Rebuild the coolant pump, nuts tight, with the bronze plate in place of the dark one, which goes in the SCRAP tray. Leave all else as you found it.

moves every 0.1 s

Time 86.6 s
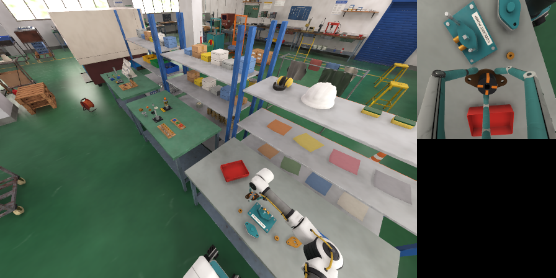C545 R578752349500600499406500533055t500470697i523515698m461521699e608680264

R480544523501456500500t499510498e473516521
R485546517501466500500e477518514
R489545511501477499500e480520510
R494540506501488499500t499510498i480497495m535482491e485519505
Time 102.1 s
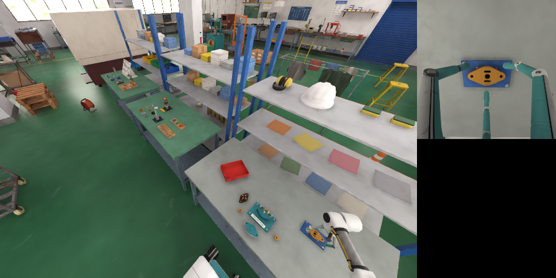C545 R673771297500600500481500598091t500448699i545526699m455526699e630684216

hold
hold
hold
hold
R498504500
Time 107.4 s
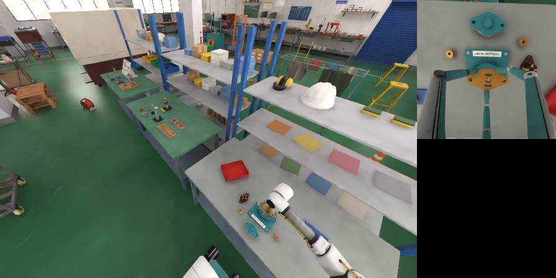C545 R595752326500600500479500598056t500471698i526517699m462522700e624683239

hold
Rt499510498i476496494m534484491
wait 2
R499498500
R501499500
R502500501
R501502500
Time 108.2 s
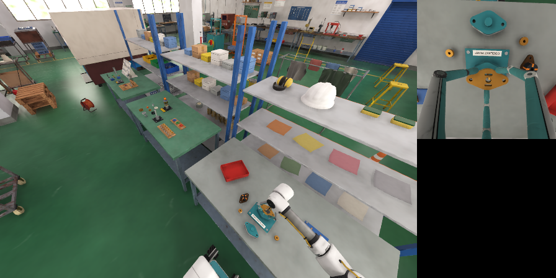C545 R596753327500600500478500598056t500471698i526517699m462522700e624683239

R499504500
R498505500t499510498m535485491
R498505500
R498505500
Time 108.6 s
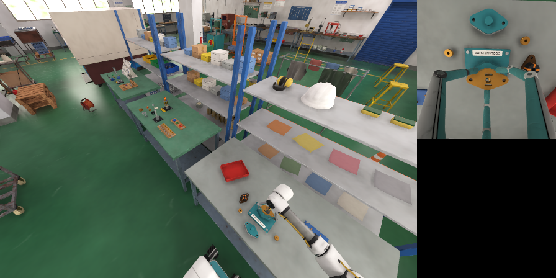C545 R596755327500600500478500598056t500471698i526517699m463523700e624684239

R498506500
R498506500
R499506500
R499505500
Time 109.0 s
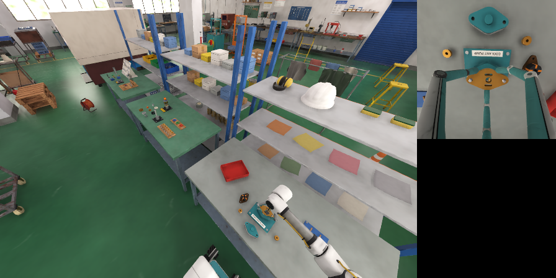C545 R596757327500600500478500598056t500471698i526517699m463523700e623685239

R499505500
R498505500
R498505500
R498505500
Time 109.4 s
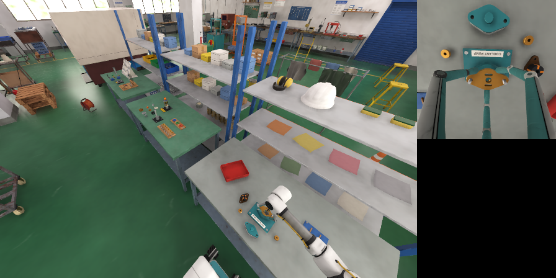C545 R596760327500600500479500598056t500471698i526517699m463523700e623686239

R499505500
R499505500
R499505500
R498506500
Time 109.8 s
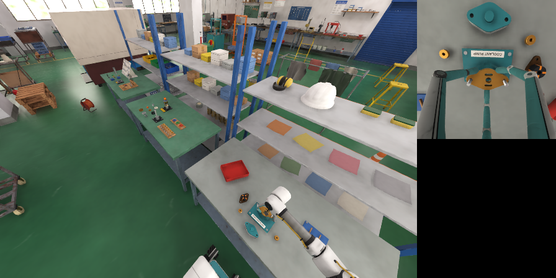C545 R596762327500600500479500598056t500471698i526517699m463523700e623687239

R498506500t499509498i475496493m535485490
R498506500
R499505500
R499505500
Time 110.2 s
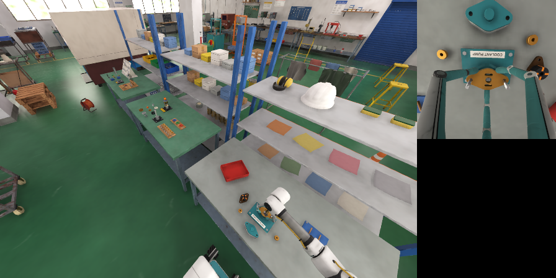C545 R596764327500600500479500598056t500471698i526517699m463523700e622689239

R498505500
R498505500
R498505500
R499505500
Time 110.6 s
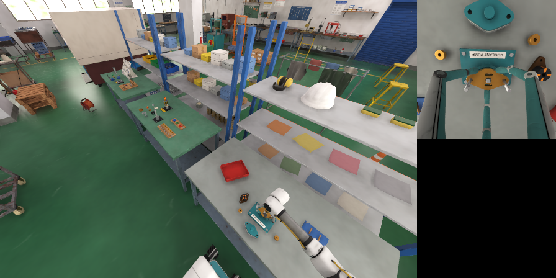C545 R596767327500600500479500598056t500471698i526517699m463523700e622690239

R499506500
R499506500
R498505500
R498505500
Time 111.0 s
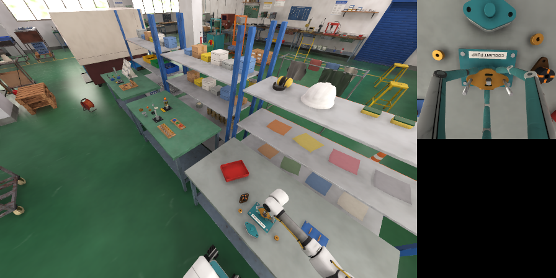C545 R596769327500600500479500598056t500471698i526517699m463523700e621691238

R498505500
R498505500
R499504500
hold
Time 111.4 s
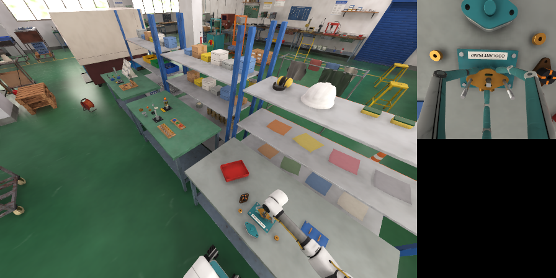C545 R596771327500600500478500598056t500471698i526517699m463523700e621692238

hold
Rt499507499i482495496m527489494
Rt500502500i493499499m509496499
Rt500499500i500501500m499500500
Rt500499500i501501500m499501500
Rt500498500i501501500m499501500
R499500500t500498500i501501500m499501500
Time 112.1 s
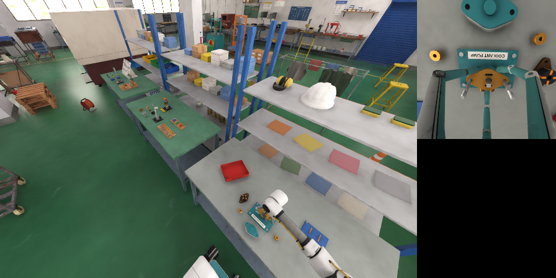C545 R596772327500600500478500598062t500468699i529518699m461524700e621692238

Rt500492500i506504500m496502500
Rt500485501i514508500m491504500
Rt500485501i513507500m490505500
R498499500t500490500m495502500
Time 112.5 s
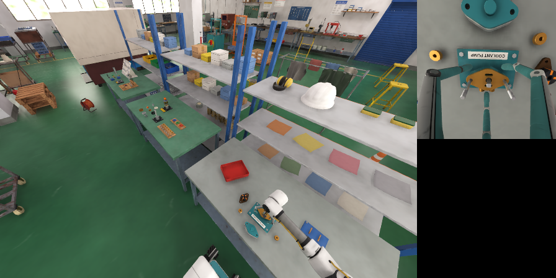C545 R596772327500600500478500598086t500454699i541525699m452528700e621692238

Rt500496500i503501500m500499500
Rm503498500
R498498500m503498500
R499491500m504498500
